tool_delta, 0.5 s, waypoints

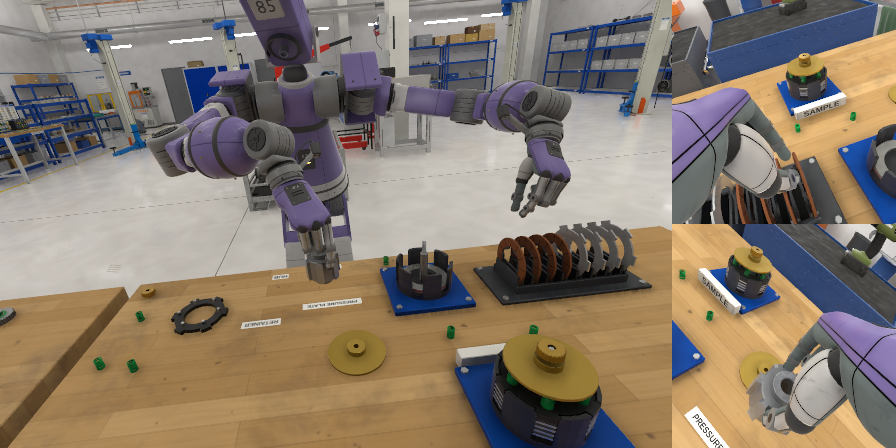R -50 292 513, 9 99 4, 44 0 -90, 29, tips 15 16 124, 14 75 125, 6 45 62, -11 43 55. L 342 274 606, -37 93 -2, -7 0 100, 4, tips 15 -33 124, 16 -61 125, 6 -44 74, -10 -40 65. Base. Camera 440, -4 41 91, 100 9 0

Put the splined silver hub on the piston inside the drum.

R706516484508500430485t501522496i503477495m500500500r500500500 L500501500500500500500t500500501i500499500m500500500r500500501 B500500500
